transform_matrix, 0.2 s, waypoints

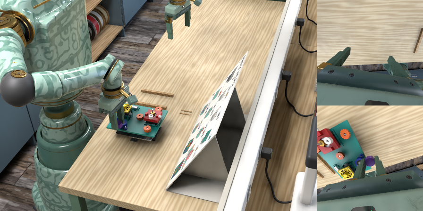R 400 -238 101, -1 0 -100, -16 -99 0, 27. L 432 317 151, 1 0 -100, -29 -96 0, 110. Base. Camera 973 -1252 1055, -31 73 -61, 94 34 -6
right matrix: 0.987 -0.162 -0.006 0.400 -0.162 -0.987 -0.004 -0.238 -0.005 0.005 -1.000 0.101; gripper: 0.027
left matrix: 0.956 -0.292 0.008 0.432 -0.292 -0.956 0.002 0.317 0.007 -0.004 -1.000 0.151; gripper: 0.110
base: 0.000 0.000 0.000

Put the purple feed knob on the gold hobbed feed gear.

right matrix: 0.987 -0.159 0.000 0.436 -0.159 -0.987 0.001 -0.204 0.000 -0.001 -1.000 0.118; gripper: 0.019
left matrix: 0.956 -0.292 0.008 0.432 -0.292 -0.956 0.001 0.317 0.007 -0.003 -1.000 0.151
